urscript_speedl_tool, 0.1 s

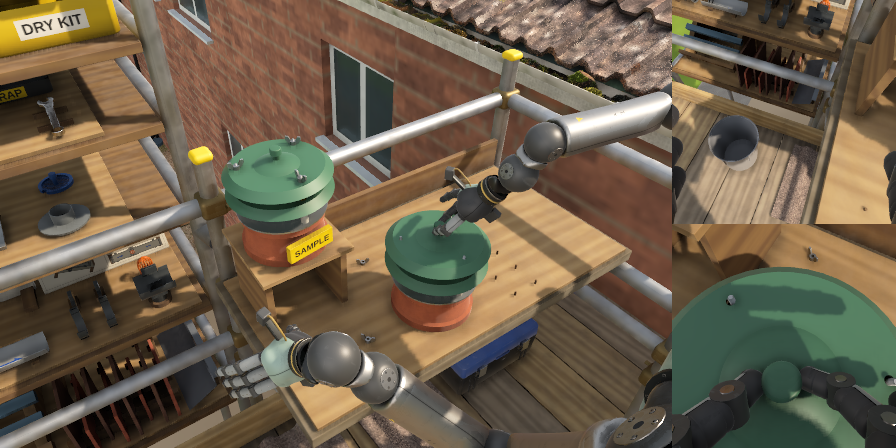R 215 782 945, -53 79 30, 44 -4 90, 20, tips 0 -21 144, 23 78 145, 0 16 146, -23 78 145. L -158 772 582, -57 64 52, 67 0 74, 126, tips 0 76 145, 23 -74 146, 0 -74 147, -23 -74 146. Base. Camera 1052, -2 63 77, 100 4 0

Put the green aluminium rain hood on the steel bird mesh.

speedl(in_tool([-0.016, -0.001, 0.014, 0.00, 0.00, 0.00]), a=5) # right
rq_move(245) # right
set_thumb([0.000, 0.000, 0.000]) # right
set_index([0.000, 0.000, 0.000]) # right
set_middle([0.000, 0.000, 0.000]) # right
set_ring([0.000, 0.000, 0.000]) # right
speedl(in_tool([0.000, 0.000, 0.000, 0.00, 0.00, 0.00]), a=5) # left
rq_move(0) # left
set_thumb([0.000, 0.000, 0.000]) # left
set_index([0.000, 0.000, 0.000]) # left
set_middle([0.000, 0.000, 0.000]) # left
set_ring([0.000, 0.000, 0.000]) # left
set_base([0.000, 0.000, 0.00])
